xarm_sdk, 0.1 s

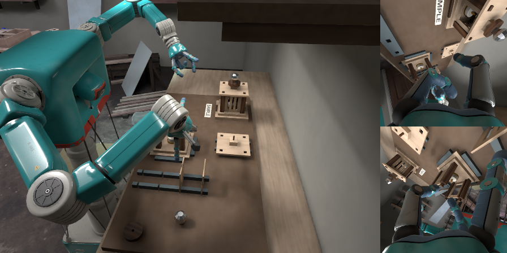R 464 -188 190, 6 68 -73, -99 10 2, 28, tips 0 -20 123, 95 0 110, 0 20 123, -95 0 110. L 471 191 218, 46 -52 -72, 75 66 0, 54, tips 0 33 124, -17 0 79, 0 -33 124, -94 0 111. Camera 519 -827 671, -3 81 -59, 100 3 -1
right.set_servo_cartesian([464.0, -187.9, 190.5, 178.5, 43.1, -97.0])
right.set_gripper_position(185)
right.move_thumb(0.0, -20.4, 122.9)
right.move_index(95.0, 0.0, 109.7)
right.move_middle(0.0, 20.5, 123.1)
right.move_ring(-95.1, 0.0, 109.6)
left.set_servo_cartesian([471.3, 190.5, 217.7, -179.9, 43.9, 131.5])
left.set_gripper_position(361)
left.move_thumb(0.0, 33.5, 123.8)
left.move_index(-17.2, 0.0, 79.0)
left.move_middle(0.0, -33.5, 123.6)
left.move_ring(-93.5, 0.0, 111.0)

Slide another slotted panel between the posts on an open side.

right.set_servo_cartesian([465.3, -241.6, 189.6, 178.0, 43.1, -97.3])
right.set_gripper_position(183)
right.move_thumb(0.0, -20.2, 123.0)
right.move_index(96.0, 0.0, 109.0)
right.move_middle(0.0, 20.3, 123.4)
right.move_ring(-96.0, 0.0, 109.0)
left.set_servo_cartesian([471.6, 190.8, 217.5, -179.9, 43.9, 131.5])
left.set_gripper_position(358)
left.move_thumb(0.0, 33.4, 123.7)
left.move_index(-17.2, 0.0, 79.2)
left.move_middle(0.0, -33.6, 123.5)
left.move_ring(-96.6, 0.0, 108.0)
